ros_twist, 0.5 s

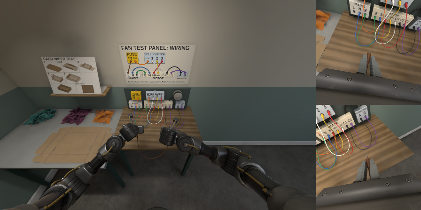R 569 -94 1049, 67 -22 -71, -31 -95 0, 10. L 603 141 1043, 70 -3 -71, -3 -100 0, 10. Base. Head 0 40. Camera 135 1 1642, 77 0 -64, 0 -100 0

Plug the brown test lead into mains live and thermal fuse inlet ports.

right_twist: {linear: {x: -0.006, y: 0.051, z: 0.017}, angular: {x: 0.00, y: 0.00, z: 0.12}}
right_gripper: {position: 0.000}
left_twist: {linear: {x: 0.018, y: -0.077, z: 0.016}, angular: {x: 0.01, y: 0.01, z: -0.37}}
left_gripper: {position: 0.000}
cmd_vel: {linear: {x: 0.000, y: 0.000}, angular: {z: 0.000}}
head: {pan: 0.00, tilt: 0.00}
